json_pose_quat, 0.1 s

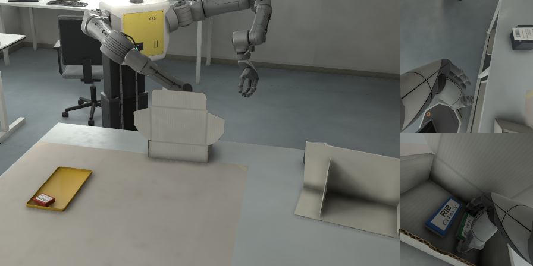R 576 -121 19, 0 -1 -100, 73 -68 1, 84, tips 10 0 134, 25 102 136, 7 99 135, -11 101 131. L 592 251 200, 25 -58 -78, -12 -82 56, 24, tips 15 -30 134, 25 -71 136, 6 -71 135, -11 -71 131. Base. Camera 2143 -1066 975, -74 52 -44, 56 83 3
{"right": {"position": [0.576, -0.121, 0.019], "rotation": [0.003, 0.916, 0.400, 0.000], "gripper": 0.084, "thumb": [0.010, 0.000, 0.134], "index": [0.025, 0.102, 0.136], "middle": [0.007, 0.099, 0.135], "ring": [-0.011, 0.101, 0.131]}, "left": {"position": [0.592, 0.251, 0.200], "rotation": [0.303, 0.943, -0.021, 0.137], "gripper": 0.024, "thumb": [0.015, -0.030, 0.134], "index": [0.025, -0.071, 0.136], "middle": [0.006, -0.071, 0.135], "ring": [-0.011, -0.071, 0.131]}, "base": [0.000, 0.000, 0.000]}

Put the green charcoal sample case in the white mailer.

{"right": {"position": [0.576, -0.122, 0.017], "rotation": [0.000, 0.917, 0.400, -0.001], "gripper": 0.086, "thumb": [0.011, 0.001, 0.134], "index": [0.024, 0.101, 0.136], "middle": [0.007, 0.105, 0.135]}, "left": {"rotation": [0.302, 0.943, -0.021, 0.137], "middle": [0.006, -0.070, 0.135], "ring": [-0.011, -0.072, 0.131]}}
